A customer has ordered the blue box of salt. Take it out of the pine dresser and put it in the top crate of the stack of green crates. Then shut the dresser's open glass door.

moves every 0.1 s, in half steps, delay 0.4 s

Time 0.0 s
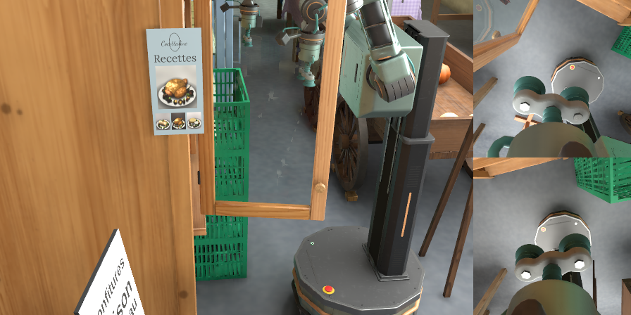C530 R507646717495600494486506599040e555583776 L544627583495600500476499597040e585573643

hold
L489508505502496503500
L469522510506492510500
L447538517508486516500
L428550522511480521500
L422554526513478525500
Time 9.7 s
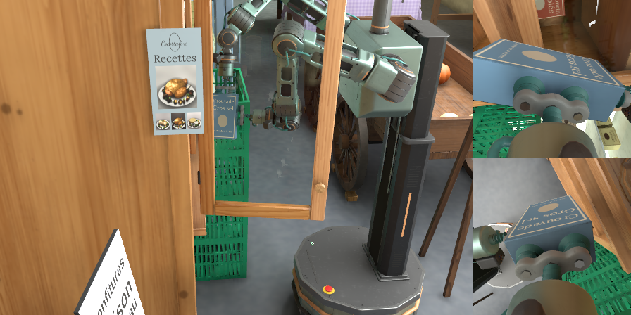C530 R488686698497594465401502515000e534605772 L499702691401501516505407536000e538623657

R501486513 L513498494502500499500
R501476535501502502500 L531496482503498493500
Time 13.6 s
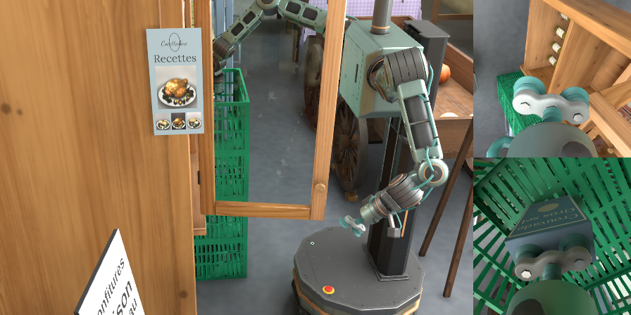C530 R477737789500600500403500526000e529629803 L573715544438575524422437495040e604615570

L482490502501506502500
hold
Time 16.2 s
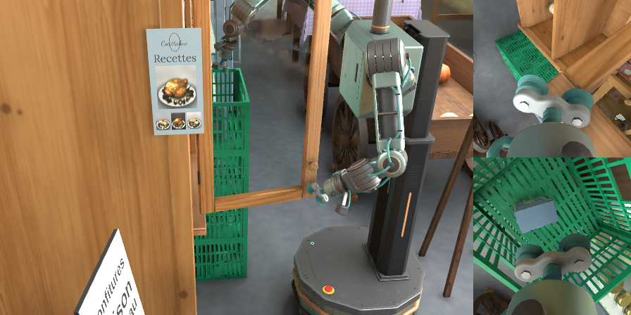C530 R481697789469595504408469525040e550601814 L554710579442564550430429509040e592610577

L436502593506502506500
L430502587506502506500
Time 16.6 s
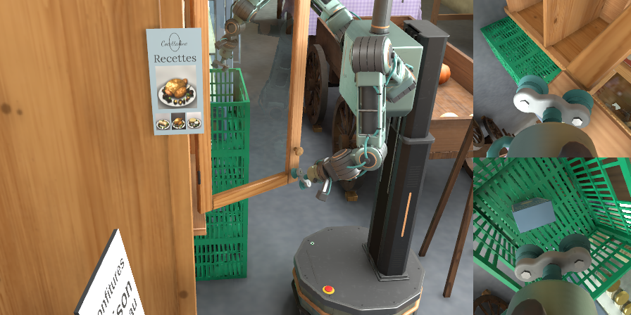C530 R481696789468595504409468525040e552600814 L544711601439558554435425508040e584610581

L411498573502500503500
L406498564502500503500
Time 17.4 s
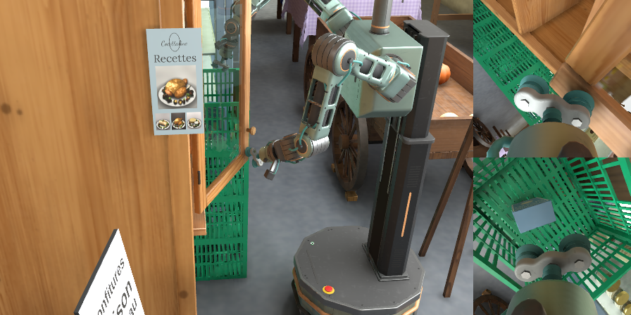C530 R481696789468595504409468525040e552600814 L509711633437551558439421504040e563614595

L414496507500496500500
L433498500
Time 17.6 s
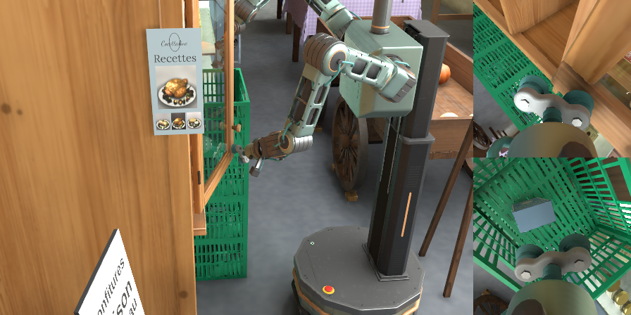C530 R481696789468595504409468525040e552600814 L497711637437551558439421503040e558615600

L450498496498498501500
L480498494
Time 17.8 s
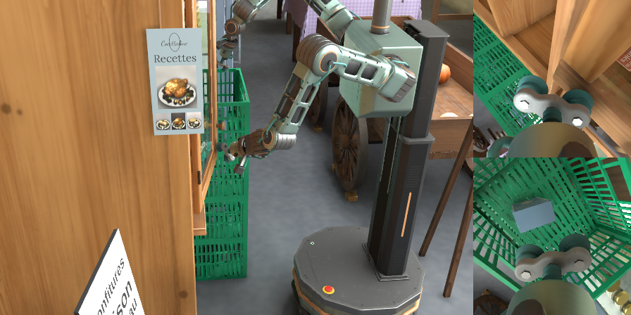C530 R481696789468595504409468525040e552600814 L486710639437551559439420503040e554617604

L514492491
L540486489
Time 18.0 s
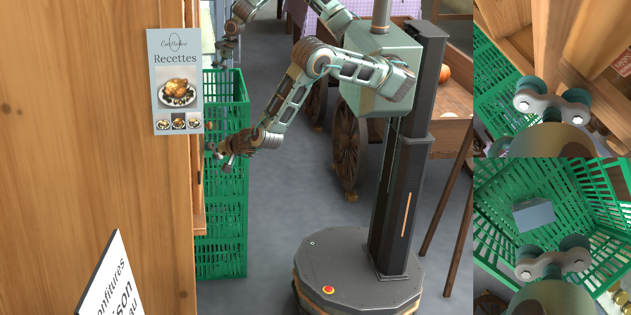C530 R481696789468595504409468525040e552600814 L477710640436551558439421502040e551620607

L558486487
L559486489
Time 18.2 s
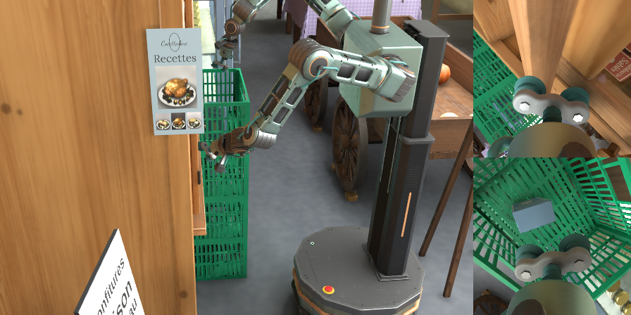C530 R481696789468595504409468525040e552600814 L473710639436551558439421503040e549622608

L546488490
L529492493
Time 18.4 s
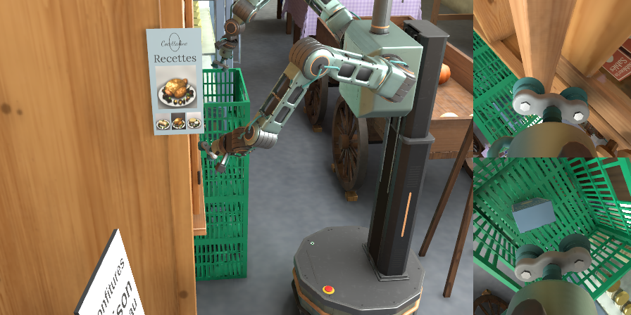C530 R481696789468595504409468525040e552600814 L475709638436551557440420503040e550621608

hold
hold
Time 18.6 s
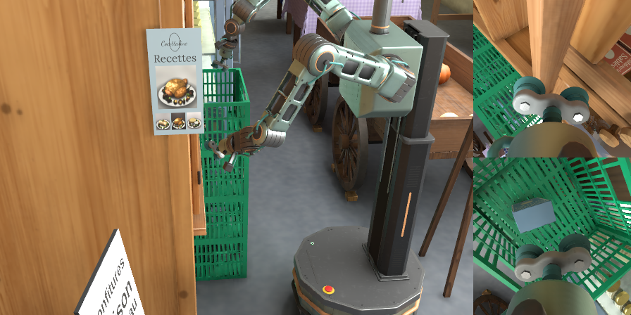C530 R481696789468595504409468525040e552600814 L481708637435551557440420503040e552618606

hold
hold
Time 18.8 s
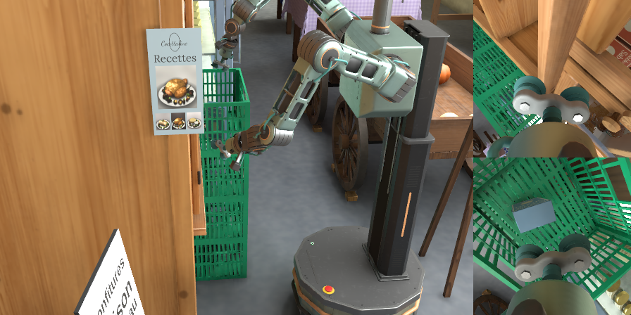C530 R481696789468595504409468525040e552600814 L486706636435551557440420502040e555615605

hold
hold
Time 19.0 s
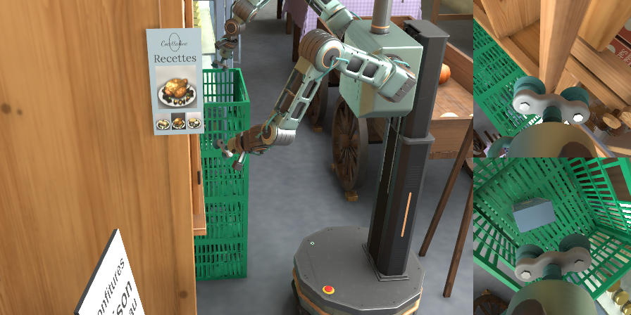C530 R481696789468595504409468525040e552600814 L486706636435551557440420503040e556614604

hold
R499500498
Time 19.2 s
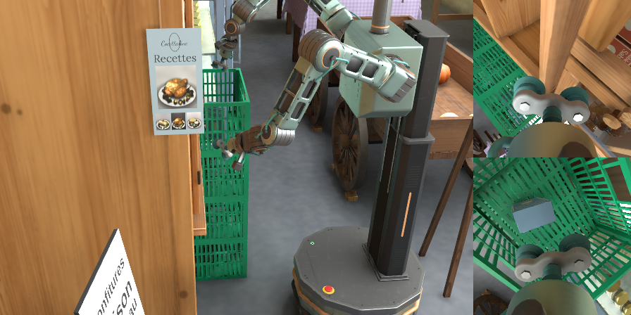C530 R481696789468595504409468525040e552600814 L486706636436551557440420503040e555614604

hold
hold
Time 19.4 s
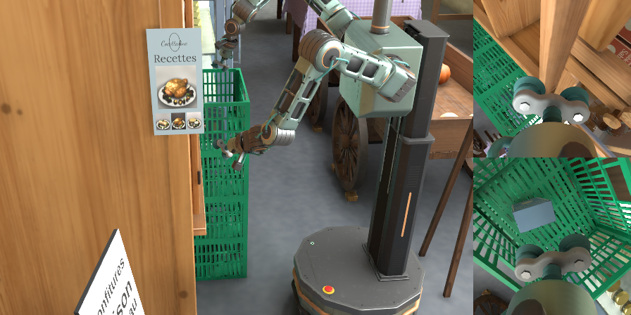C530 R481696789468595504409468525040e552600814 L486706636436551557440420503040e555614604

hold
hold
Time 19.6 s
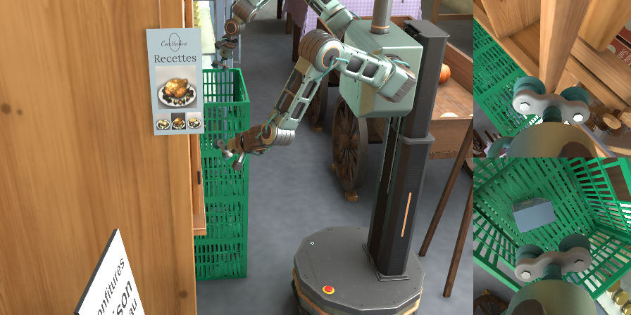C530 R481696789468595504409468525040e552600814 L486706636436551557440420503040e555614604

hold
hold
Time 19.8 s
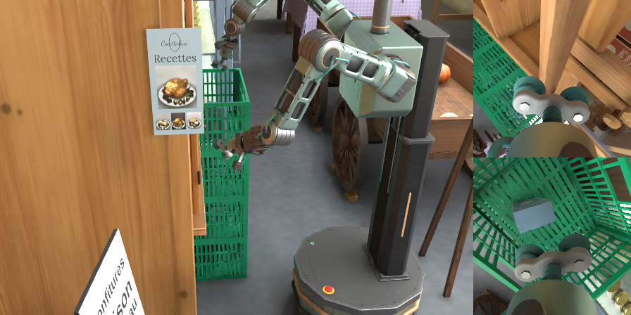C530 R480696788468595504409468525040e552600814 L486706636436551557440420503040e555614604

done
